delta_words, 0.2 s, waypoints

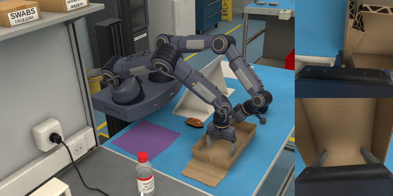R 253 866 1103, 0 100 0, 80 0 -60, 99. L 334 853 1290, -52 75 39, -60 0 -80, 9. Base. Camera 880, -4 47 88, 100 8 0

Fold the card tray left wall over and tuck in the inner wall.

R left 2 down 14 away 1 tipaway 0 open 1 L left 2 down 10 away 2 tipaway 1 tipleft 1 close 2
